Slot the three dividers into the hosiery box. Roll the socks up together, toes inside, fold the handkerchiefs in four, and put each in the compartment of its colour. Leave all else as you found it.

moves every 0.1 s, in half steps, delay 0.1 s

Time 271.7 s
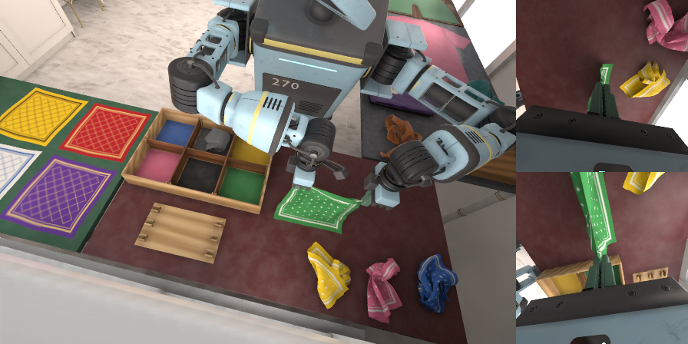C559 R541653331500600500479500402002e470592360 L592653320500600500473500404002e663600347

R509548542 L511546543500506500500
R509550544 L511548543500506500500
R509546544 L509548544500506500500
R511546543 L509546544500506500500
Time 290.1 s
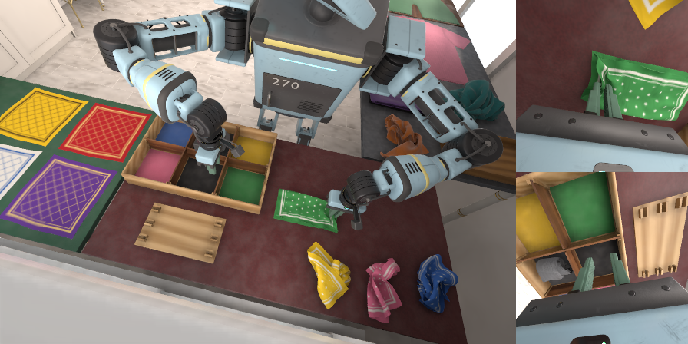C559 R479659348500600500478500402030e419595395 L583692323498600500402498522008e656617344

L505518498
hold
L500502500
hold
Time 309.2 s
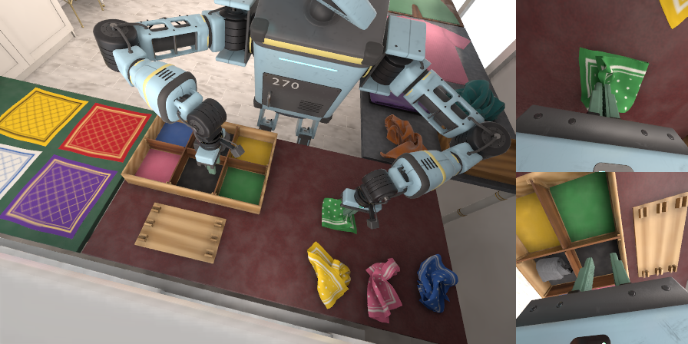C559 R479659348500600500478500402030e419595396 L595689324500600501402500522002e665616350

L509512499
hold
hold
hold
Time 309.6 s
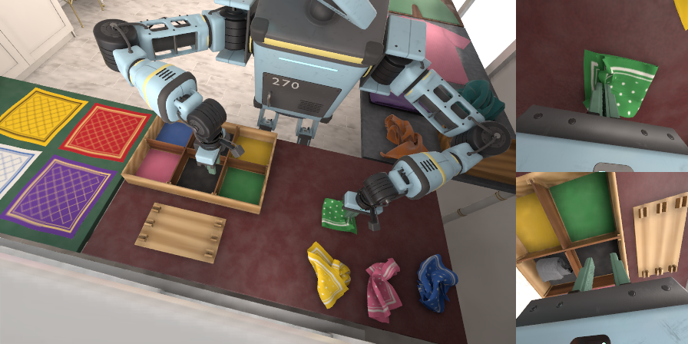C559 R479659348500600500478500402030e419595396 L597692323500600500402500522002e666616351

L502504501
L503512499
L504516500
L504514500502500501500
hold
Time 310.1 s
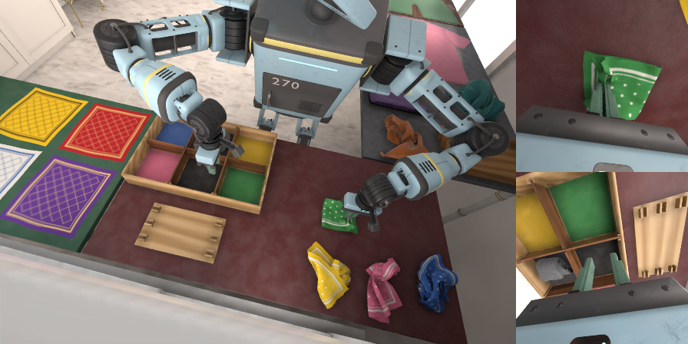C559 R479659348500600500478500402030e419595396 L598694323500600500402500522002e666617351

L502504501
hold
hold
L510504497500500500514
L517504496500500500540
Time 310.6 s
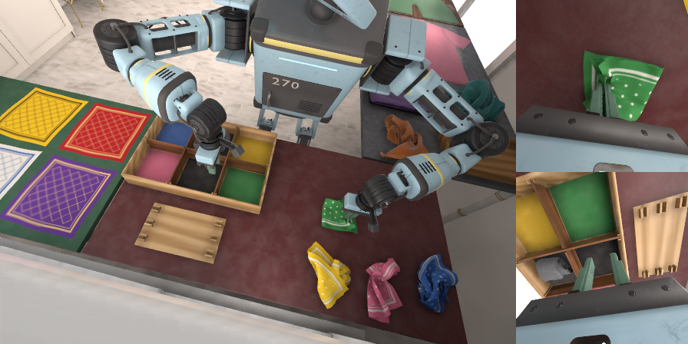C559 R479659348500600500478500402030e419595396 L598695323500600500402500522002e666617352

L523502496
L524492494499500497523
L515478495
L505468498500500500500
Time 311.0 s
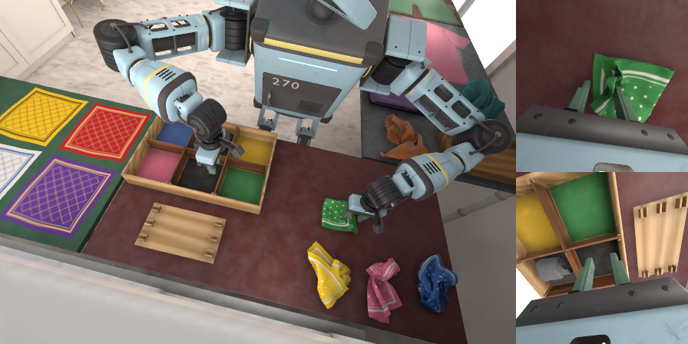C559 R479659348500600500478500402030e419595396 L602695322500600500402500522044e669617354

L500466500
L496468500
L486474503
L476482508500498500503
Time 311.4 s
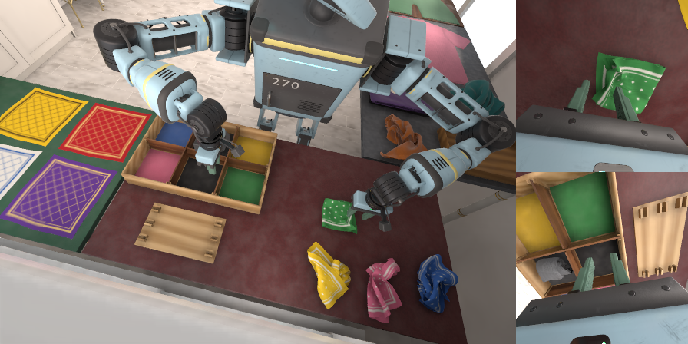C559 R479659348500600500478500402030e419595396 L603687322500600500402500522044e670614354

L467488509
L467490509
L467490509
L467490509
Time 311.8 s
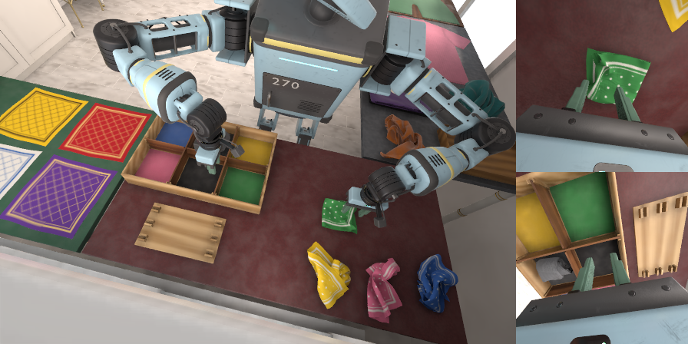C559 R479659348500600500478500402030e419595396 L597684324501600500402501521047e667614351

L467490509e477496481
L469492509e477494481
L474494507
L481496505
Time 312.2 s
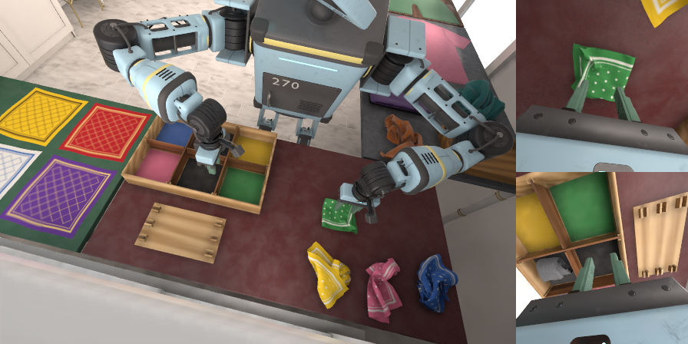C559 R479659348500600500478500402030e419595395 L590682325501600500402501521047e662614347

hold
L497500501
L500500500
hold
L500500500500500500497
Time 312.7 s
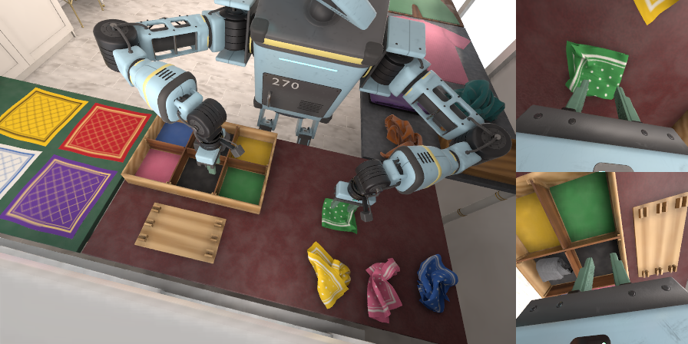C559 R479659348500600500478500402030e419595396 L587682326501600500402501521047e660614346

L496504500
L489512502500502500497
L481518505
L476522506500500500497
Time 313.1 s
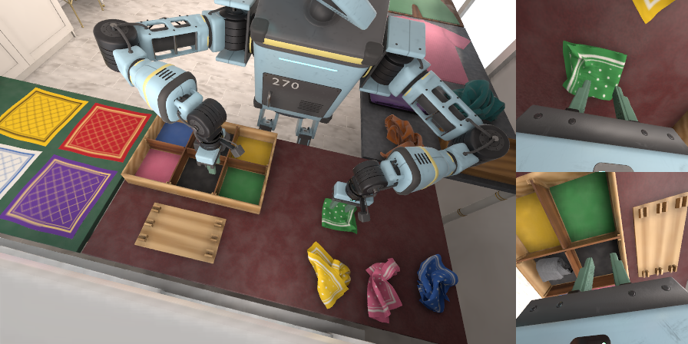C559 R479659348500600500478500402030e419595396 L585683326501600500402501522041e659615345

L474526505
L479528505
L486530503
L493532502
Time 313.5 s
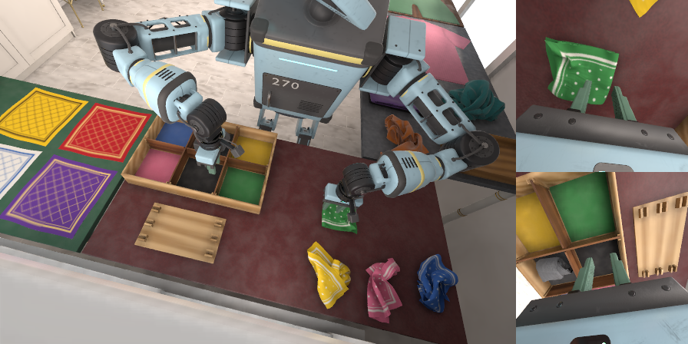C559 R479659348500600500478500402030e419595396 L580689328501600500402501522038e654618343

L497528501
L499520502
L500510500
hold
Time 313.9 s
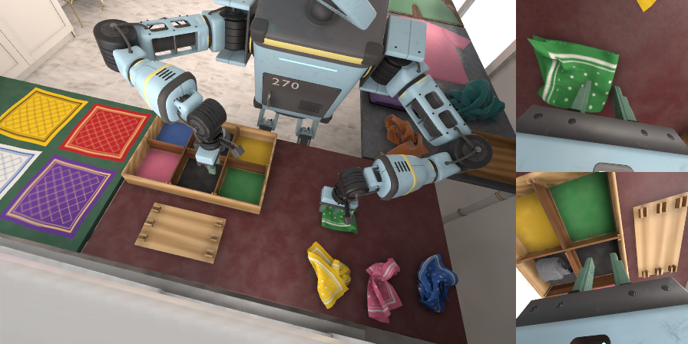C559 R479659348500600500478500402030e419595395 L580694328501600500402501522038e653621343

L500500500
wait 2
L500504500
L500506500
L500508500
L500506500
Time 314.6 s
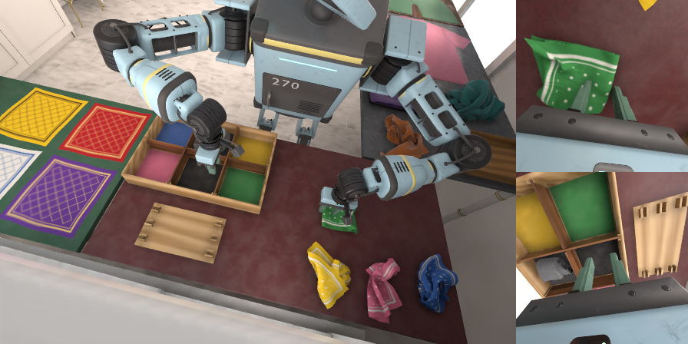C559 R479659348500600500478500402030e419595396 L580695328501600500402501522038e653622343

L500506500
L500508500
L500508500
L500508500
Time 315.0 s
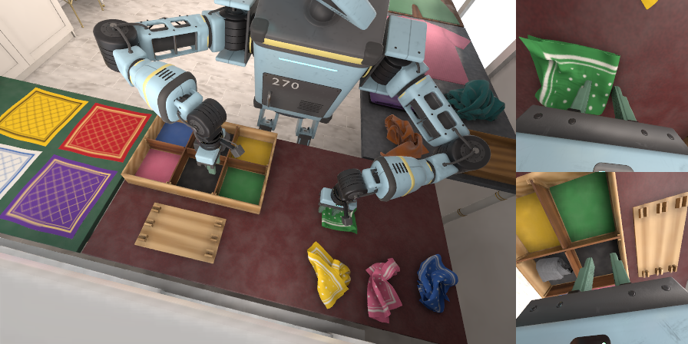C559 R479659348500600500478500402030e419595396 L580697328501600500402501522038e652622343

hold
hold
hold
L502506501501500503496
L503506499
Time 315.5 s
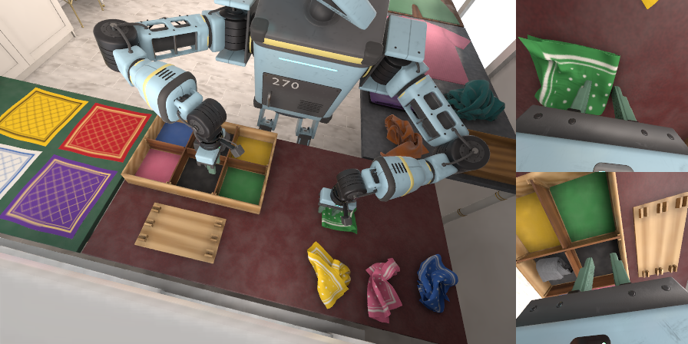C559 R479659348500600500478500402030e419595395 L580697328501600500402501522038e652622343

L504506500500502500496
L504506500
L503506499499500502495
L504506500
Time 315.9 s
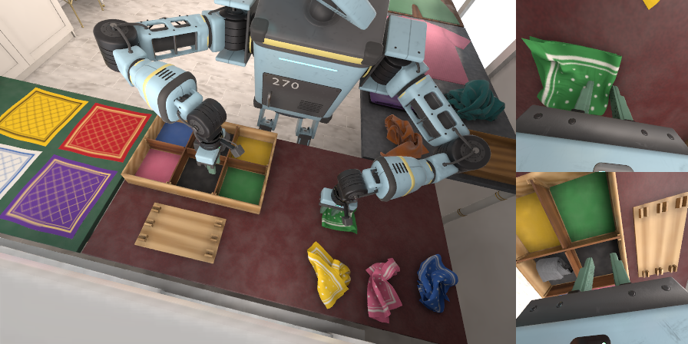C559 R479659348500600500478500402030e419595396 L581697327501600500403501522026e653622343

L504506500502500501497
L507506498
L504506500500500500496
L507508498
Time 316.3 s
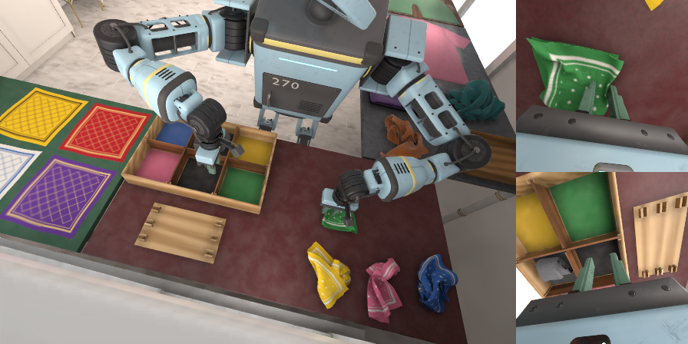C559 R479659348500600500478500402030e419595396 L581697327501600500402501522020e654622343

L507506498500500500495
L509506499
L509508499501500498496
hold
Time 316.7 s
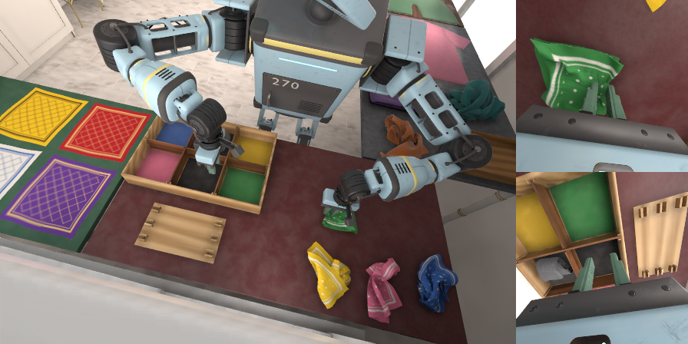C559 R479659348500600500478500402030e419595396 L582697327500600500403501522013e654622344

L509508499501500498496
L511508500
L511506500499500497497
L509508499
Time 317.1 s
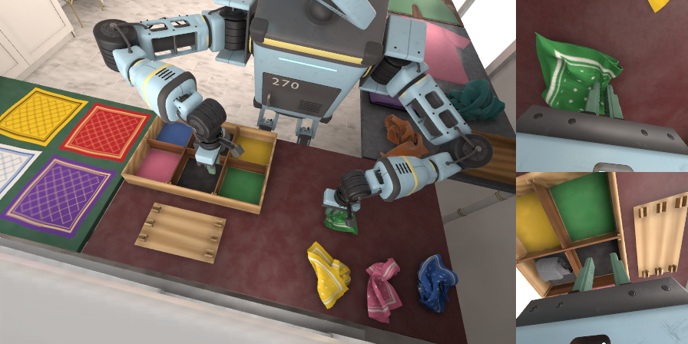C559 R479659348500600500478500402030e419595396 L583697327501600500403501522008e655622344

L509508499501500498497
hold
L504508500501498498497
L504506500
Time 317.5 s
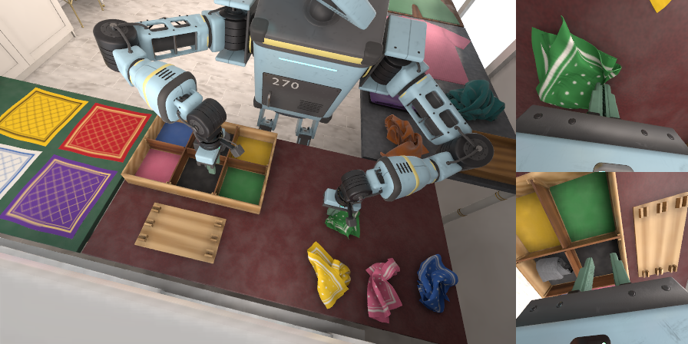C559 R479659348500600500478500402030e419595396 L583696327501600500403501523002e655622344

hold
L504508500501500498504
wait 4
R494498500 L499496502500500500500
R486496503 L492486503
R478494507 L476474506501500503500
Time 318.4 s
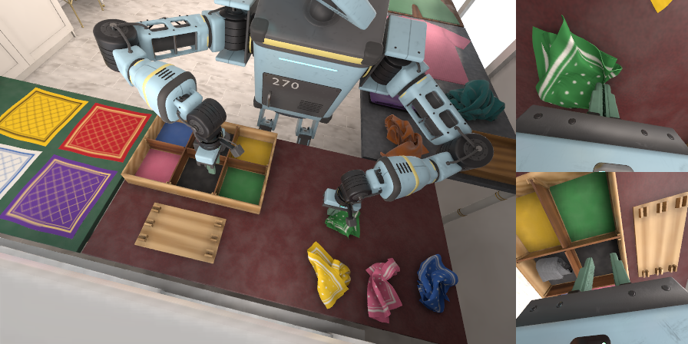C559 R478659348500600500478500402030e419595396 L583696327502600500403502522002e655622344

R471494508 L464466510
R469494507 L462464511
R469492507 L457466511
R469492507 L457470511
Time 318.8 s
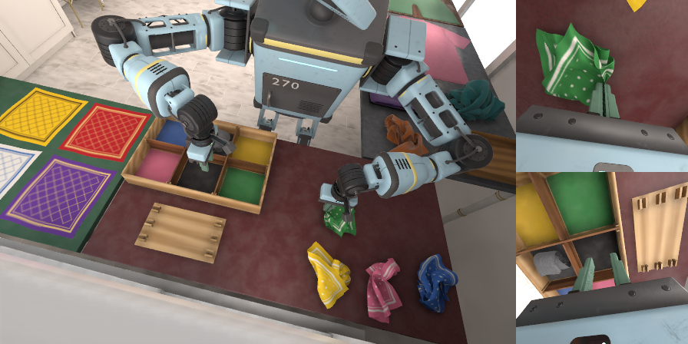C559 R473658349500600500479500402030e416595401 L577689329501600500403501522002e651620341

R469492509 L457472511
R469492509 L454476514
R471492508 L451480516
R469494507 L452486514e455494483
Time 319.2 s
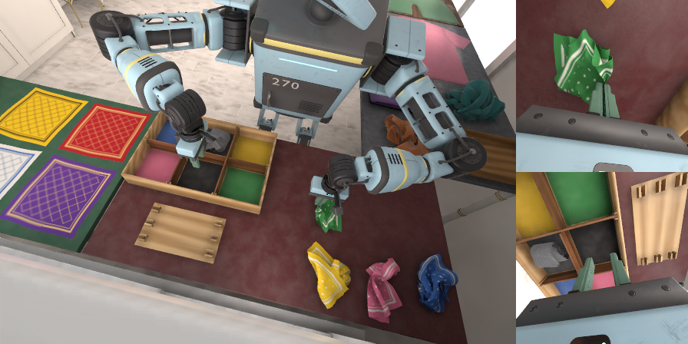C559 R466656351500600500479500402030e413595407 L567683332501600500403501522002e643619337

R469494507 L450488513
R469492507 L449490517
R469492509 L450492517
R469492509 L449490515499498502500
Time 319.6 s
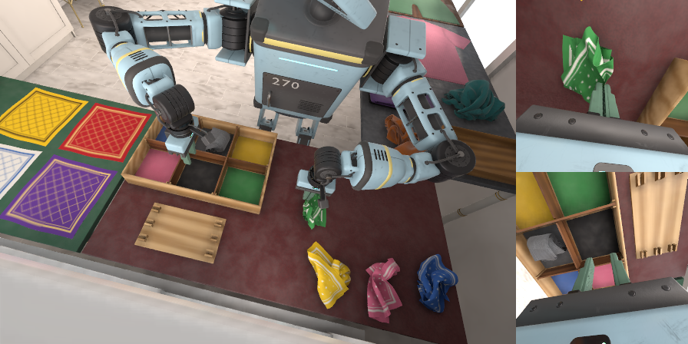C559 R460654353500600500478500402030e410595413 L556680335501600500403501522002e632619334

R471492508 L449490515
R469492507 L449490515
R469494507 L449492515
R469494509e496492522 L449494515
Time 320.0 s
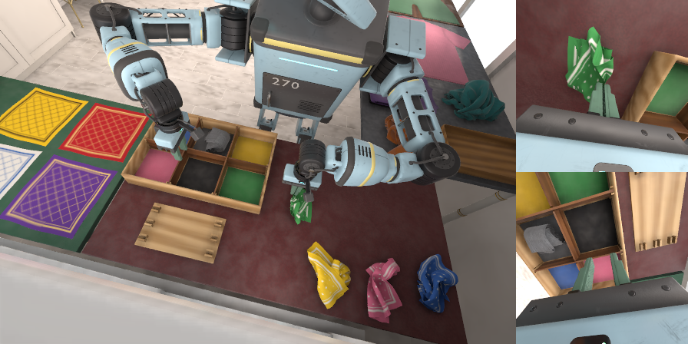C559 R453652354500600500479500402030e409596418 L545678338500600500402500521002e622619332

R470492510e496492522 L449494517
R469490507e496498522 L449496517
R469494507e494508521 L449498515
R469492507e496504522 L448496512e448496501
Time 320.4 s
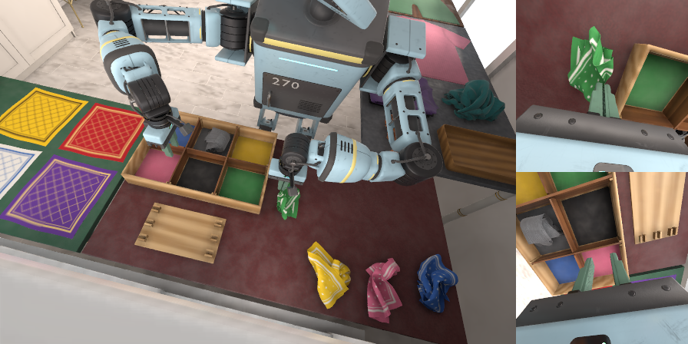C559 R446651356500600500479500402030e407595423 L534677342501600500402501521002e610619331

R470494510 L451500516e449496504
R469488507 L447492514
R470496510 L451502516
R476494508 L460498510
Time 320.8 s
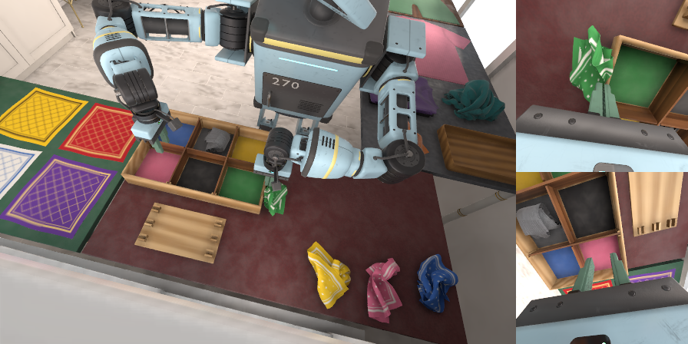C559 R440649358500600500479500402030e406596428 L523677345501600500402501521002e598619332

R483496504 L471498508
R493498502 L485500505
hold
R500500500
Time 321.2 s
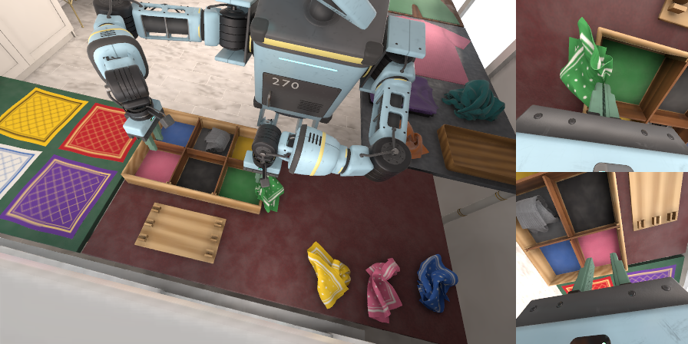C559 R436648359500600500478500402030e406597431 L516676347501600499402501521002e592619334

hold
hold
L493500502
L484500502
L474502507502502501500
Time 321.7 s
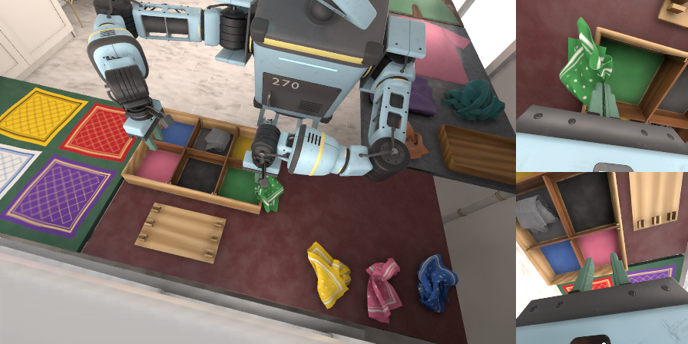C559 R436648359500600500478500402030e406597431 L515676347500600500402501521002e591619334

L469504509
L466502510
L467502509
L465502508
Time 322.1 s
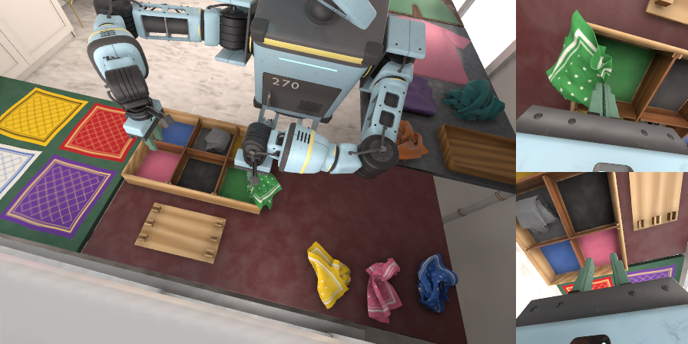C559 R436648359500600500478500402030e406597431 L508677349500600500403500522002e585620336

L464504510
L466506510
L468508511
L469512509
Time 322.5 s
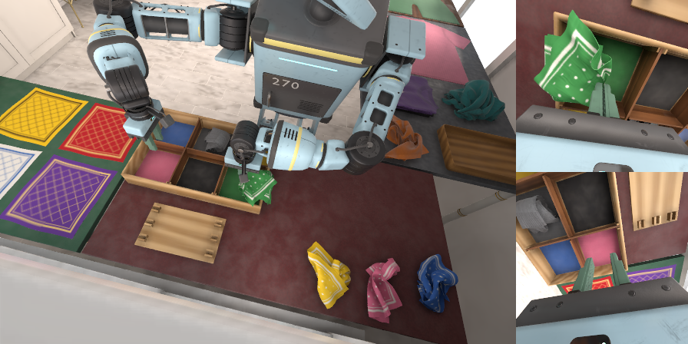C559 R436648359500600500478500402030e406597431 L501678351500600500403500522002e578620339

L469514509
L471520508
L476524506
L483530504
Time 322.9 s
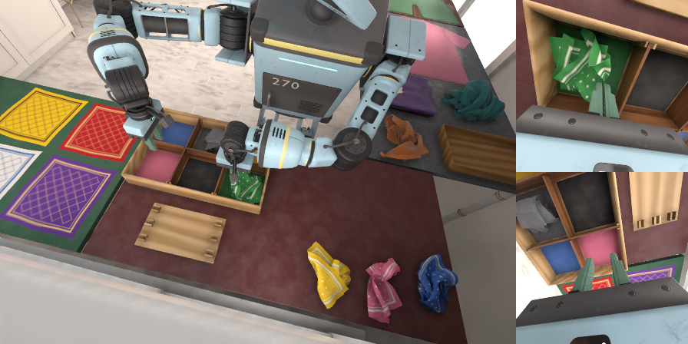C559 R436648359500600500478500402030e406596431 L494682353500600501403500522002e571622342

L490532503
L495534502e493510506
L497534501
L498528499
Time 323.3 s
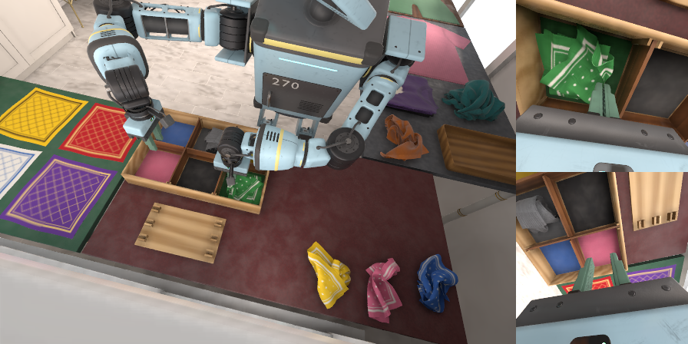C559 R436648359500600500478500402030e406597431 L492689353500600500402500522002e568625345

L499520502
L500510500
hold
L500500500
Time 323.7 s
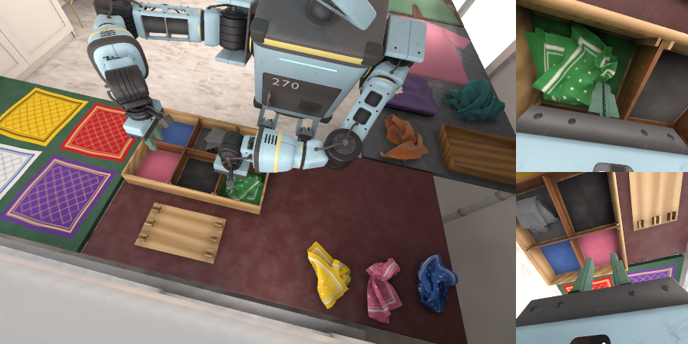C559 R436648359500600500478500402030e406597431 L492692353500600500403500522002e568627346

hold
L500500500500500500510
L502504501
L504506500500498500522
L504496500
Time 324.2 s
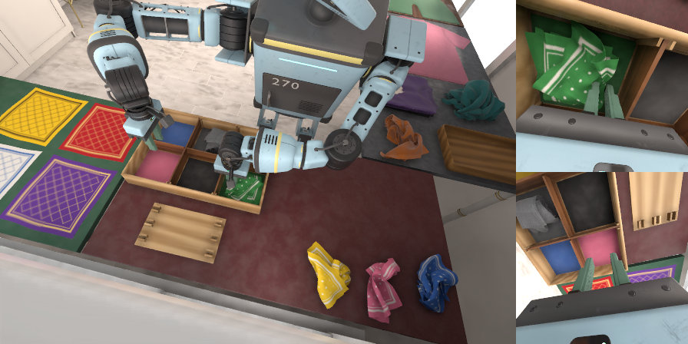C559 R436648359500600500478500402030e406597431 L492693353500600500402500522019e568627346

L505482498
L505474498
L503472499
L503470499
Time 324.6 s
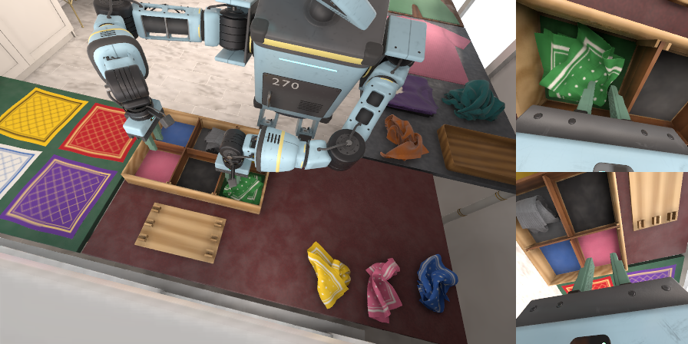C559 R436648359500600500478500402030e406597431 L493689353500600500402500521025e569626345

L502472501500500500504
L504472501
L508474501500500500503
L511474500
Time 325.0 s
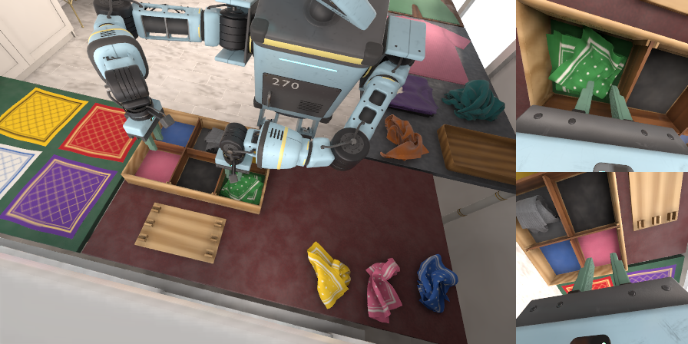C559 R436648359500600500478500402030e406597431 L494683353500600500402500521032e570623343

L513476501500500500503
L515476501
L514476503
L514474503
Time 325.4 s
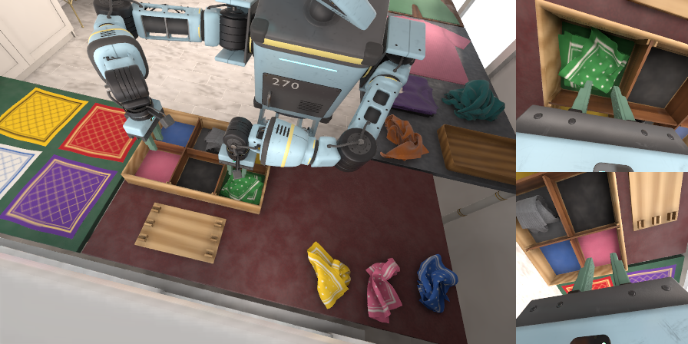C559 R436648359500600500478500402030e406597431 L497677353500600500402500521035e573621341

L515476501500500500505
L515476501
L515476501500500500503e512482492
L515476501
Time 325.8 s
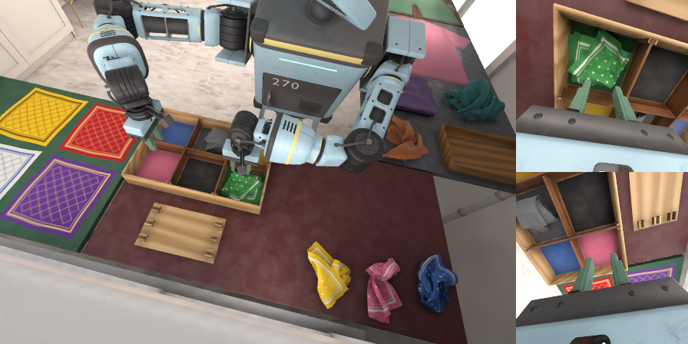C559 R436648359500600500478500402030e406597431 L500672354500600500402500522043e576618339

L514476503
L512482502
L508486501
L504494500
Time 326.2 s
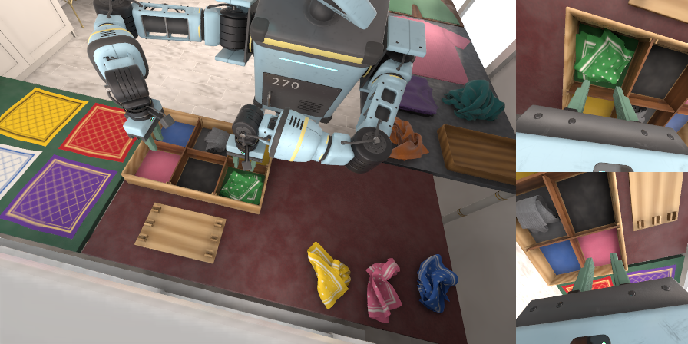C559 R436648359500600500478500402030e406596431 L503667354500600500402500521043e578615337

hold
hold
L498506495501500498497
L494514487501500498489
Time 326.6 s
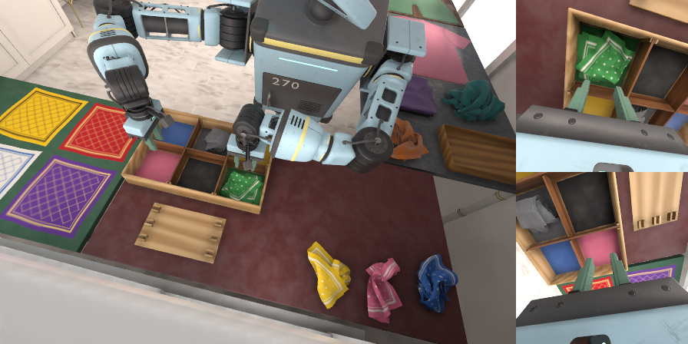C559 R436648359500600500478500402030e406596431 L503667354500600500402500521040e579615337

L492522477
L489528472500500500491
L491530469
L491532469500500500491
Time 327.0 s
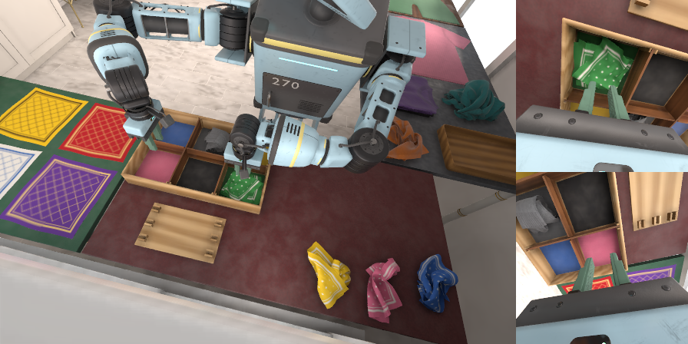C559 R436648359500600500478500402030e406596431 L502672349501600500402501522023e578617338

L490532470
L490532470500502500494
L489532472
L490534477
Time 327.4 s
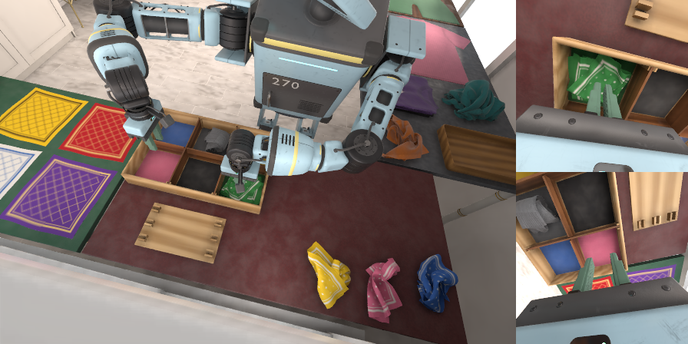C559 R436648359500600500478500402030e406596431 L499680342501600501403500522007e575621340

L494538483
L495542490
L498544495
L497542497
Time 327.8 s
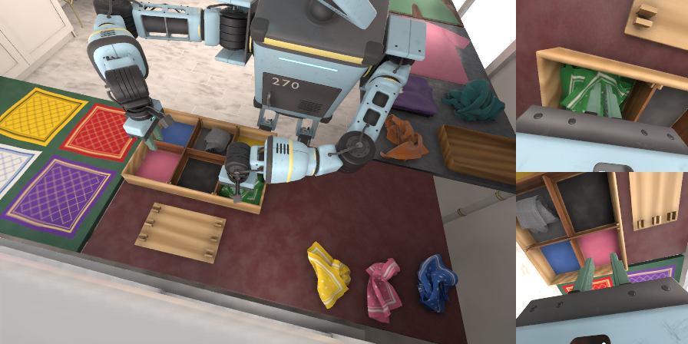C559 R436648359500600500478500402030e406596431 L498689339501600501402500522007e574625342

L498534499
L500526500
L500514500
L500504500500500500497
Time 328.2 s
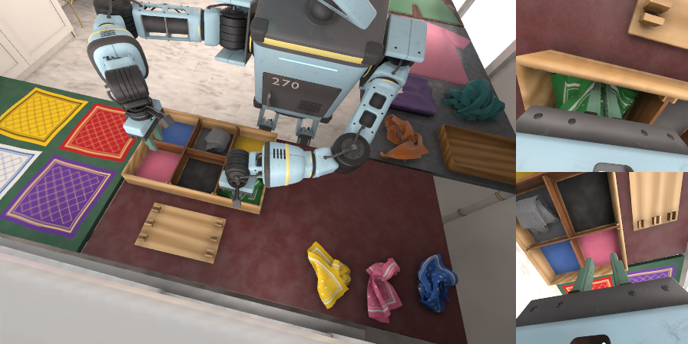C559 R436648359500600500478500402030e406596431 L497695339501600501402500522007e573628343

hold
hold
L500500500500500500508
hold
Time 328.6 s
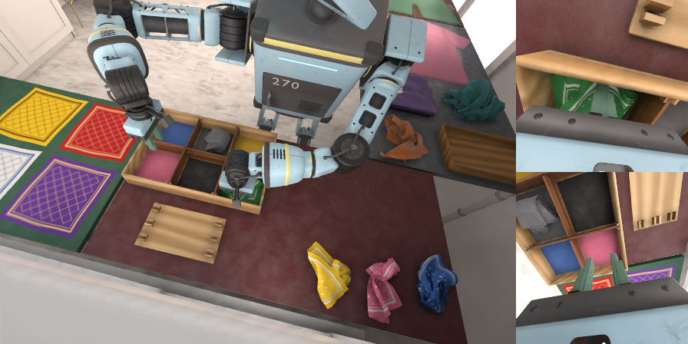C559 R436648359500600500478500402030e406596431 L497695339501600501402500522000e573628343

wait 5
L500502500
L504502500
L510502502
L515502501
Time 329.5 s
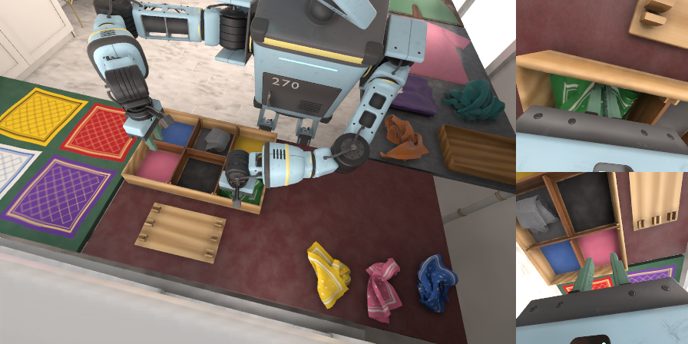C559 R436648359500600500478500402030e406596431 L498695339500600501402500522006e573628343

L516502502
L518500503
L518502503
L516502502
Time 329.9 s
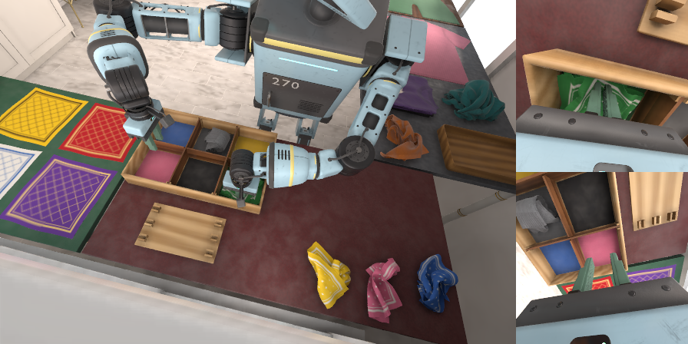C559 R436648359500600500478500402030e406596431 L501695339500600501402500522006e577628342

L516500502
L517502500
L516502502
L516500502
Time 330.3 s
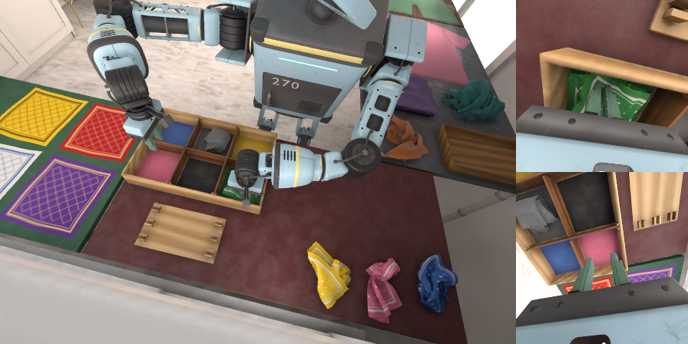C559 R436648359500600500478500402030e406596431 L505695340500600501402500522006e581629340

L516500502
L513502501
L506502500
hold
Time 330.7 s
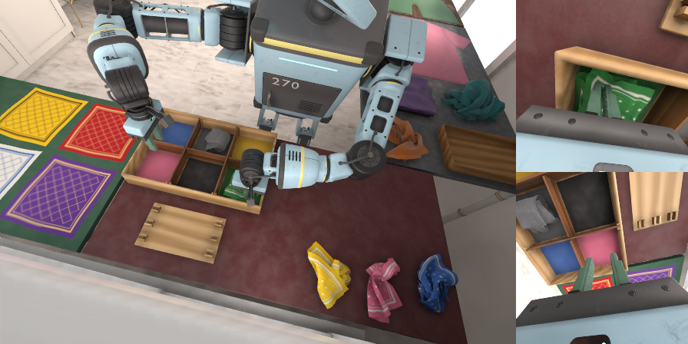C559 R436648359500600500478500402030e406596431 L508695340500600501402500522006e584629339

hold
L500498500
L500488500
L500474500
L500458500
